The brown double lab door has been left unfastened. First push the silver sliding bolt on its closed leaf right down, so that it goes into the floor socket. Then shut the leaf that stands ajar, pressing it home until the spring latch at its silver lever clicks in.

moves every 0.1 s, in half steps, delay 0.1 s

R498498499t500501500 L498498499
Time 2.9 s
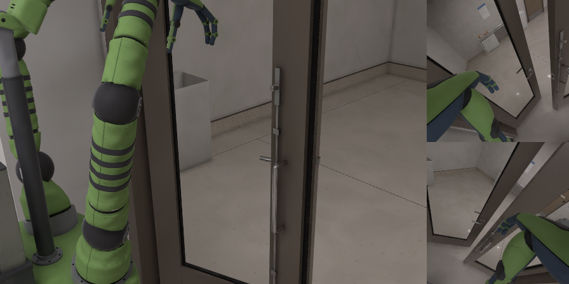C524 R484584596500600500576500565118t515472641i523610644m506610644e448595515 L424583672500600500424500435118t515527641i523390644m506390644e336594652

R508506503502500497500t500506502i500494500m500494500
R523520509505500494500t500509502i500488500m500488500
R543538519511500488500t500509501i500488500m500488500
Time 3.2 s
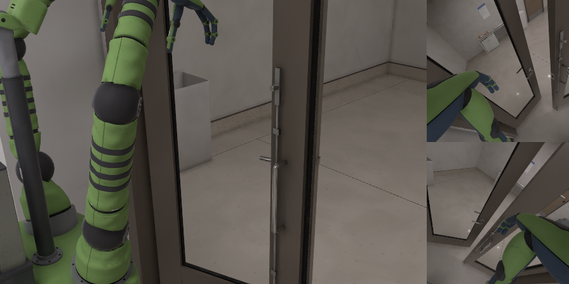C524 R484584597500600500576500565118t515475642i523609644m506609644e448595515 L424583672500600500424500435118t515527641i523390644m506390644e336594652

R562554527514500483500i500495500m500495500
R577566533518500478500t500504501i500496500m500496500
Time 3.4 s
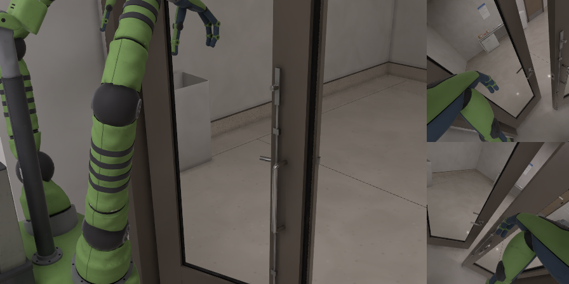C524 R488587599504600503576495565100t515483643i523598644m506598644e447596511 L424583672500600500424500435118t515527641i523390644m506390644e336594652

R585572536519500477500t500502502i500499500m500499500
R588576539520500475500t500507501i500495500m500497500
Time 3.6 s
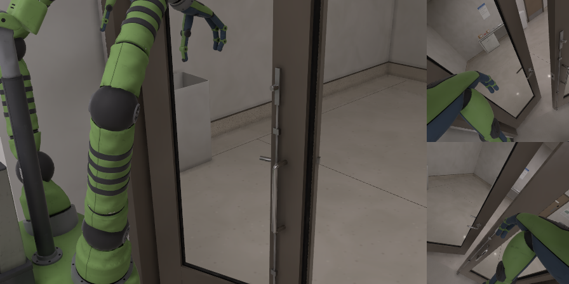C524 R495593602509599508575488564098t515484643i523597644m506597644e446597507 L424583672500600500424500435118t515527641i523390644m506390644e336594652

R590578540520500475500t500501499i500499500
R590580540521500474500t500501501m500499500
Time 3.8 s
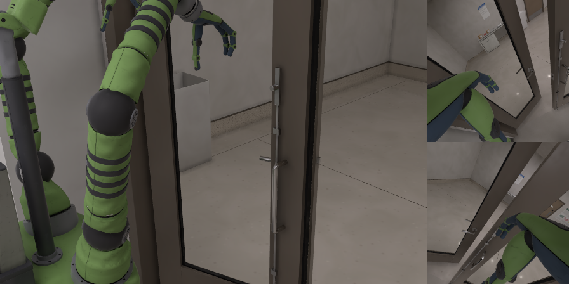C524 R502599606516598513574479563092t516488644i523595644m506596644e446598504 L424583672500600500424500435118t515527641i523390644m506390644e336594652

R590580540523500475500t499498502
R590578540523500475500
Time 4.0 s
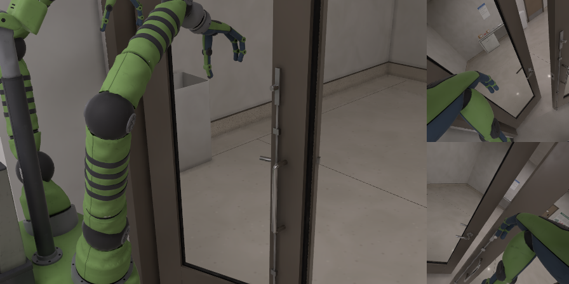C524 R510605609523596518573471562094t515486645i523595644m506595644e445599502 L424583672500600500424500435118t515527641i523390644m506390644e336594652

R591580541520500475500t500500501
R585574539519500477500
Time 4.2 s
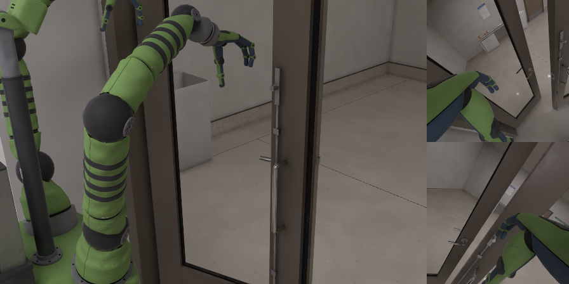C524 R518611613529593525571462560094t515486646i523595644m506596644e445599501 L424583672500600500424500435118t515527641i523390644m506390644e336594652

R576568535518500478500
R562556527516500482500t500499500
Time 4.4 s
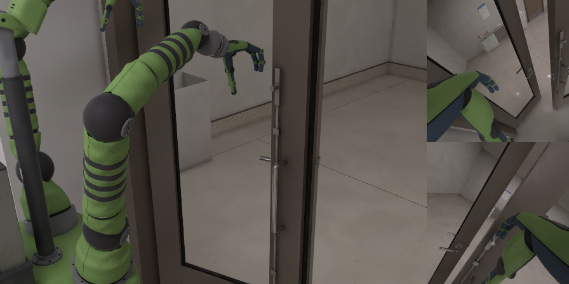C524 R524616616533590528569456558094t515487646i523595644m506596644e445599502 L424583672500600500424500435118t515527641i523390644m506390644e336594652

R546544521512500487500
R529528514507500490500
